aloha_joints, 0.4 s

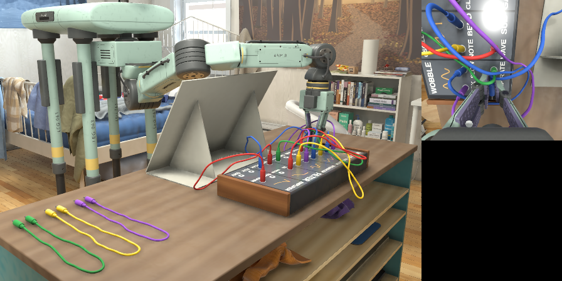R joints 22 111 -96 77 110 -91 144, 790 166 68, 1 -6 -100, -100 0 -1, 10. Torso joints 599. Base. Camera 1339 -927 368, -64 73 -24, 76 65 0
[0.377, 1.944, -1.680, 1.345, 1.917, -1.596, 2.517, 0.08, 0.599, 0.000, 0.000, 0.000]

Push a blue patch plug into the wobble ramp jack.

[0.372, 1.941, -1.679, 1.338, 1.915, -1.605, 2.515, 0.05, 0.598, 0.000, 0.000, 0.001]
